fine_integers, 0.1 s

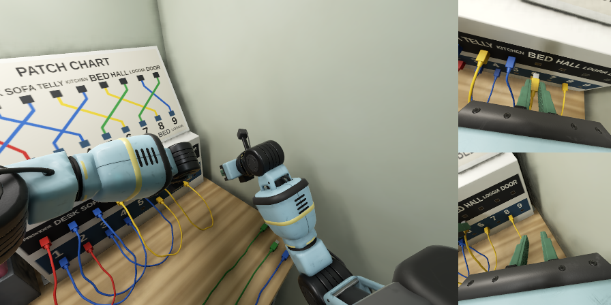R 601 -214 199, 72 15 -68, 20 -98 -1, 25. L 642 -1 179, 58 31 -75, 46 -89 -1, 15. Base. Head -22 34. Camera 141 -33 603, 77 -31 -56, -37 -93 0
60149,-21423,19852,-27914,-2720,-12108,2495,64167,-98,17891,-27032,-6563,-10184,1506,0,0,0,-3804,5916

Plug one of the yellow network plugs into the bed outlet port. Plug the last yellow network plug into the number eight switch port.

60151,-21347,19826,-27941,-2686,-12112,2495,65405,591,17488,-27037,-6530,-10268,0,-6,3,-2,-3801,5919
